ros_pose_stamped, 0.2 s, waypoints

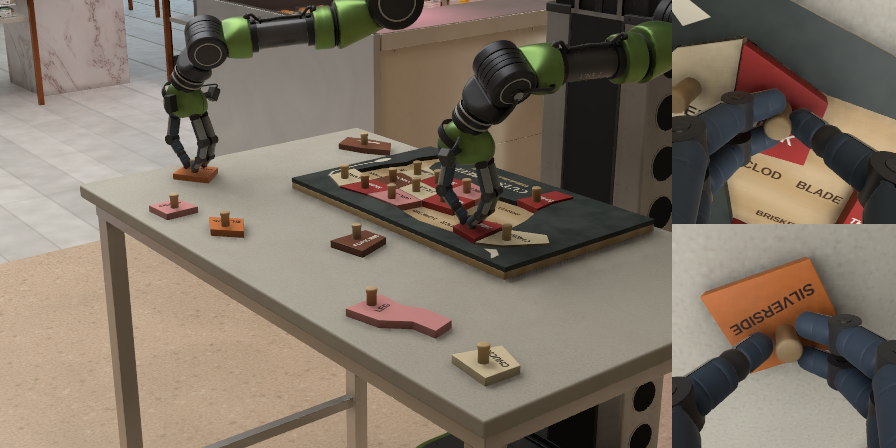R 502 -469 884, -3 8 -100, -34 94 9, 14, tips 0 -16 145, 12 15 146, -12 15 146. L 331 118 901, -5 7 -100, 35 -93 -8, 2, tips 0 11 145, 12 -8 146, -12 -9 146. Base. Camera 1424 1324 1475, -54 -77 -34, -82 58 -2
right_pose: {position: {x: 0.5022, y: -0.4693, z: 0.8838}, orientation: {x: 0.172, y: -0.984, z: -0.043, w: 0.010}}
right_gripper: {position: 0.0136}
right_thumb: {thumb_x: 0.0000, thumb_y: -0.0155, thumb_z: 0.1454}
right_index: {index_x: 0.0115, index_y: 0.0153, index_z: 0.1464}
right_middle: {middle_x: -0.0115, middle_y: 0.0150, middle_z: 0.1463}
left_pose: {position: {x: 0.3312, y: 0.1178, z: 0.9012}, orientation: {x: -0.983, y: -0.178, z: 0.021, w: 0.038}}
left_gripper: {position: 0.0021}
left_thumb: {thumb_x: 0.0000, thumb_y: 0.0109, thumb_z: 0.1445}
left_index: {index_x: 0.0115, index_y: -0.0078, index_z: 0.1459}
left_middle: {middle_x: -0.0115, middle_y: -0.0088, middle_z: 0.1464}
base: {forward: 0.0000, left: 0.0000, turn_left: 0.000}

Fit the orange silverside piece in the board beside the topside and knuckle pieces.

right_pose: {position: {x: 0.5015, y: -0.4690, z: 0.8829}, orientation: {x: 0.172, y: -0.984, z: -0.042, w: 0.009}}
right_gripper: {position: 0.0059}
right_thumb: {thumb_x: 0.0000, thumb_y: -0.0105, thumb_z: 0.1454}
right_index: {index_x: 0.0115, index_y: 0.0113, index_z: 0.1464}
right_middle: {middle_x: -0.0115, middle_y: 0.0110, middle_z: 0.1463}
left_pose: {position: {x: 0.3328, y: 0.1200, z: 0.8968}, orientation: {x: -0.983, y: -0.178, z: 0.020, w: 0.038}}
left_gripper: {position: 0.0000}
left_thumb: {thumb_x: 0.0000, thumb_y: 0.0069, thumb_z: 0.1427}
left_index: {index_x: 0.0115, index_y: -0.0044, index_z: 0.1446}
left_middle: {middle_x: -0.0115, middle_y: -0.0052, middle_z: 0.1454}
base: {forward: 0.0002, left: 0.0001, turn_left: 0.000}
